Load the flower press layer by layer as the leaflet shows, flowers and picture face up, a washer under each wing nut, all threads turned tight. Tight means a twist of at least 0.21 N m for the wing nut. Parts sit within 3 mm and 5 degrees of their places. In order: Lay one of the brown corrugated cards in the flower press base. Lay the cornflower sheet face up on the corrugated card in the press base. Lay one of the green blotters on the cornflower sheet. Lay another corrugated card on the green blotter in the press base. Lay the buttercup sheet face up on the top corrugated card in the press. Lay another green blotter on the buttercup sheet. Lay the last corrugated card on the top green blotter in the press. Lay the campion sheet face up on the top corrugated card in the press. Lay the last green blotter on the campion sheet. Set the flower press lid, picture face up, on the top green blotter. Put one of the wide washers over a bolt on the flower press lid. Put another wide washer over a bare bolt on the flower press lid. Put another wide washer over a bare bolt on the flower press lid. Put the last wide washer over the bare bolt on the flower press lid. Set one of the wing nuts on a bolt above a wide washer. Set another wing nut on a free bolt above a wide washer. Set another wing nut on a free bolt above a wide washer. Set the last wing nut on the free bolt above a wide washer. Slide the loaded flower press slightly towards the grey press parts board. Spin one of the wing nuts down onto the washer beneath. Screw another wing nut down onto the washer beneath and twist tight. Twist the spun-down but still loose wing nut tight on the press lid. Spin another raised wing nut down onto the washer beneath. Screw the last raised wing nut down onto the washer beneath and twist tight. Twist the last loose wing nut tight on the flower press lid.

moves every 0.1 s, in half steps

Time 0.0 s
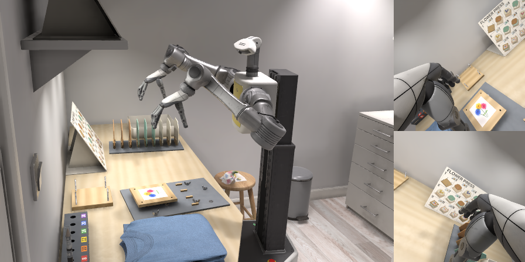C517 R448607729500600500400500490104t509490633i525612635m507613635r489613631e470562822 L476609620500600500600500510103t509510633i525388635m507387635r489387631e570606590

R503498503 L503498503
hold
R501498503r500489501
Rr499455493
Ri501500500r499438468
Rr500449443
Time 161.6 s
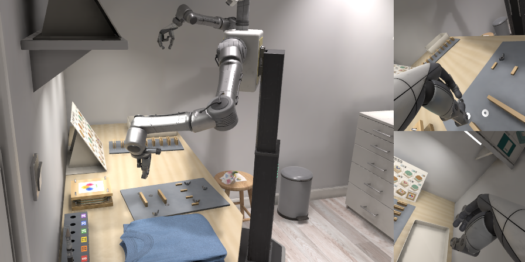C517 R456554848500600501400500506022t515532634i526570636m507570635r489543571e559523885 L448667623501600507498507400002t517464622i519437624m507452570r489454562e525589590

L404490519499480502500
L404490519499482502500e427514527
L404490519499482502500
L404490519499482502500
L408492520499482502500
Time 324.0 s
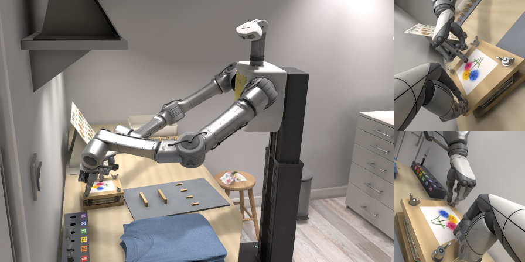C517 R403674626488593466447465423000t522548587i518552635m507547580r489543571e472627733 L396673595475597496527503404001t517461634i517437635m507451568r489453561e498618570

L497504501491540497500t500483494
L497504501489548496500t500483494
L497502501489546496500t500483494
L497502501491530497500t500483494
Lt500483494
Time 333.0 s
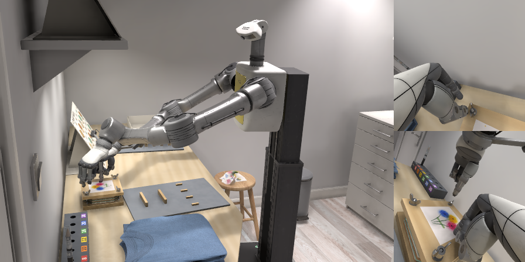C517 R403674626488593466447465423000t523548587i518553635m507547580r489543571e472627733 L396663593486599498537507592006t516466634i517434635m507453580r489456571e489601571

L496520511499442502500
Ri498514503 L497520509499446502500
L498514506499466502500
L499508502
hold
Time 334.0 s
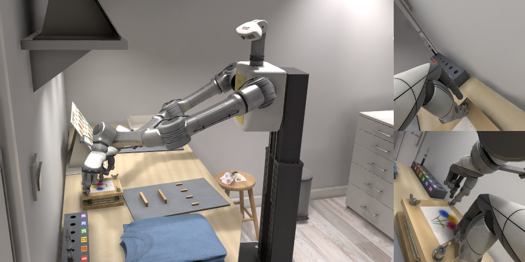C517 R403674626488593465447464423000t523548587i518553635m507547580r489543571e472627733 L396670595485599492500508600006t516466634i517434635m507453580r489456571e482608586

L496528499500496500500
L499516497
Ri497513502
hold
Ri497513502
Ri497514503 Lt500498500i500501500
L499506497500504500500t501495500i501504500
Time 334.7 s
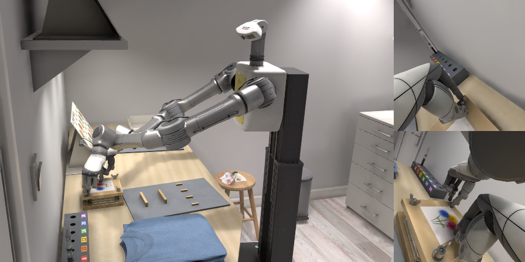C517 R403674626488593465447464423000t522548587i518553635m507547580r489543571e472627733 L396673595485599492500508600006t516466634i517434635m507453580r489456571e482609588

L499506497501510498500
Ri498512502 L499506497499516496500t500499500i500505500
L498504495500520494500t500499500i500501500e502488484
L498504495499526491500t501492498i501507498m500500499r500500499
Ri497513503 L497506497500532489500t501484495i502513495m500500497r500500497
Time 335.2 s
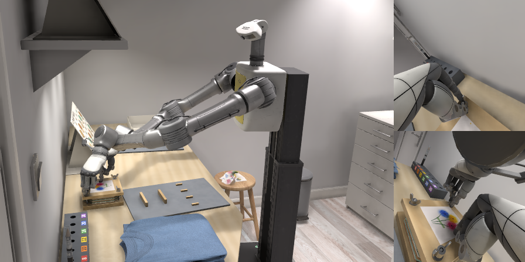C517 R403674626488593465447464423000t522548587i518553635m507547580r489543571e472627733 L396673595488599493516508598002t516464635i517438636m507453580r489456571e483607584

Ri497514503 L497506497500534489500t502479493i503517493m500500496
Ri497513502 L498504495501536490500t502481493r500500497
Ri498512502 L496504494501536490500t501482493m500500497r500500497
L496504494501536490500t501482494m500500497r500500497
Ri497513502 L498504495503536492500t501482494m500500497r500500497e510484472
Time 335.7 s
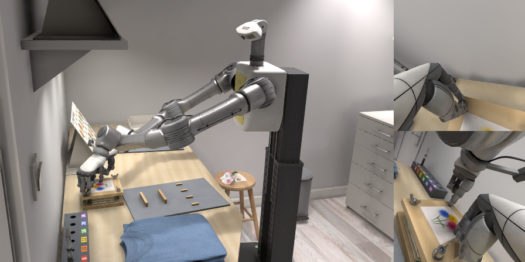C517 R403674626488593465447464423000t523548587i518554635m507547580r489543571e472627733 L395673595496600496547505588001t516462634i517438635m507453574r489456566e486605577

Ri498512502 L498504495502534494500t501482493m500500497r500499497
L498504495501522498500t501482493m500500497r500499497
Lt501482493m500500497
Lt501482494m500500497r500499498
Lt501482494m500499497
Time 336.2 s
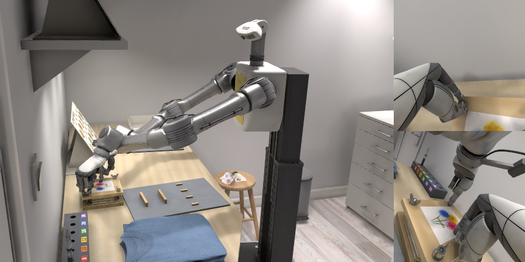C517 R403674626488593465447464423000t523548587i518553635m507547580r489543571e472627733 L395673595497600498560504580001t516462634i517438635m507452570r489455561e488603573

L499504496501508498500t501482494r499499499
L498504495501544498500t501482494r499499499
L498504495500574500500t501482494e535478442
L499504496500558500500t501481494
Lt501482493
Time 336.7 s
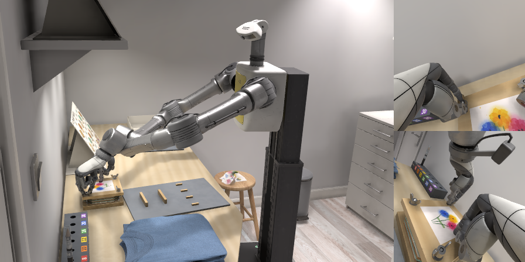C517 R403674626488593466447464423000t523548587i518554635m507547580r489543571e472627733 L395673595497600498583504555001t516462634i517438635m507451568r488454560e493599565

Lt501482493
Lt501482494
L499504496500508500500t501482494
L498504495501534498500t501482494
L498504495501556498500t501482494i503517493
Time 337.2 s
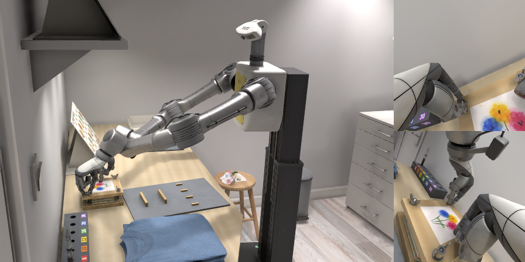C517 R403674626488593465447464423000t522548587i518553635m507547580r489543571e472627733 L395673595497600498588504547001t517462634i517438635m507451568r488454560e494599563

L498504495500542500500t500482494
Lt502482494
Lt501484494i504523492
Ri498511502 Lt501484494
L496504494500506500500t501485494i504523492
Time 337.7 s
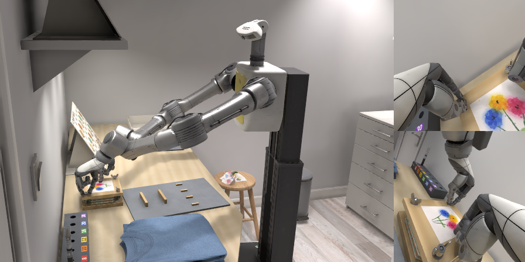C517 R403674626488593465447464423000t523548587i518555635m507547580r489543571e472627733 L396673595497600499596504529001t517459633i516432636m507451568r488454560e496598561

L496502494500494500500t500490496i503518494m500500502r501501503
L496500494501480498500t500499499i502508497m499501504r501501506
L496494494501480498500t499506501i500501499m499501510r501502510
L498484495501488498500t499506501i500499500m500501506r500502508
L498472495500494500500t499506501m500500503e494476498
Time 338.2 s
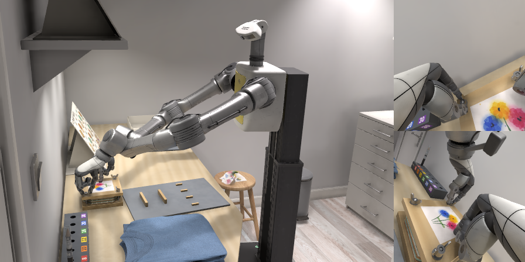C517 R403674626488593465447464423000t522548587i518554635m507547580r489543571e472627733 L395672595497600499590503544005t516465634i516433636m507453576r490456570e495599563

L499466497500496500500m500500502e494476498
L498478499i500501500e499484497
Lt500499500m500500502e497496501
Lm500500502
Lm500500502
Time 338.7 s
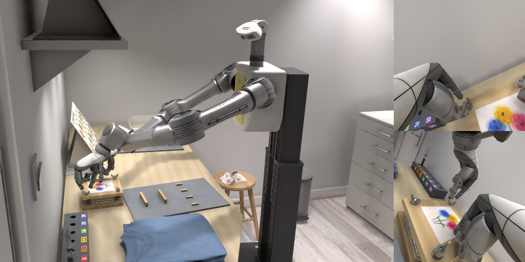C517 R403674626488593465447464423000t523548587i518554635m507547580r489543571e472627733 L395667594497600499589503545007t516467635i517433636m507453579r489457571e494595562

Lt500499500m500500502
Le506522502
Le509542503
Le511548506
Le512552508
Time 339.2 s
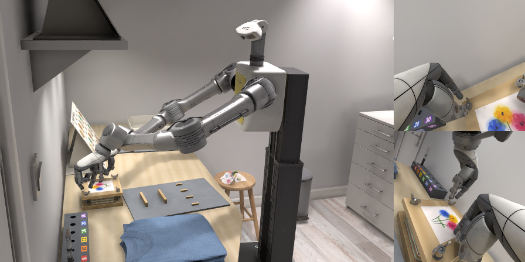C517 R403674626488593465447464423000t523548587i518554635m507547580r489543571e472627733 L395667595497600499589503545006t516466635i517433636m507453580r489457571e496602562

Le507538509
hold
hold
hold
L536502511500514500500
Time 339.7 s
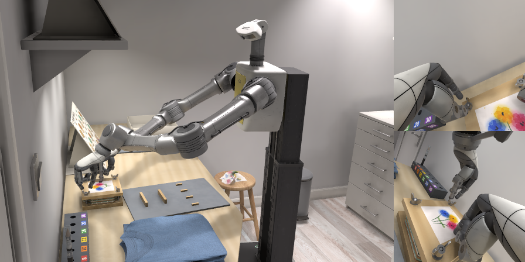C517 R403674626488593465447464423000t523548587i518554635m507547580r489543571e472627733 L396667595497600499590503544006t516466635i517433636m507453580r489457571e497607563

L574500524500528500500
L590500528500534500500
L588500527501534498500
Ri498512502 L585500528501534498500e553484453
L579500528501532498500e546480459
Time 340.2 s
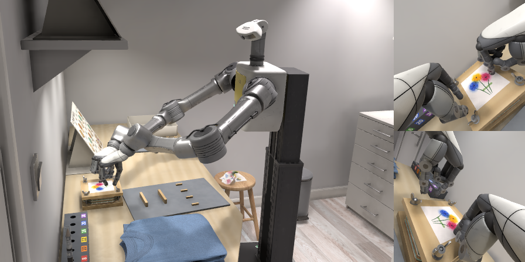C517 R403674626488593466447464423000t523548587i518554635m507547580r489543571e472627733 L418666602496600499598504518006t516466635i517433636m507453580r489457571e512605549

L551502518503520499500
L519504507503508497500
hold
hold
hold
hold
